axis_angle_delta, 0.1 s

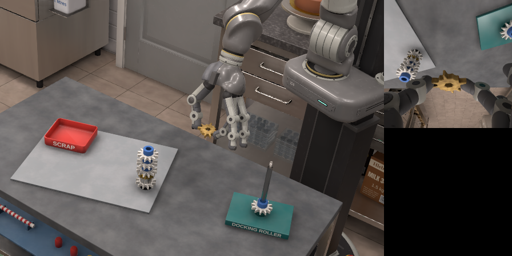R 591 56 226, 36 11 -93, -25 97 2, 42, tips 0 -35 176, 30 95 176, 0 30 177, -30 95 176. Camera 1533 1015 1154, -56 -60 -57, -78 62 10

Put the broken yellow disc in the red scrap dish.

position: 2.2 -4.6 -1.1; rotation: -0.10 0.59 -0.80 2.5; gripper: 2.7; thumb: 0.0 1.0 -0.2; index: 0.0 0.0 0.0; middle: 0.0 -1.2 -0.3; ring: 0.0 0.0 0.0
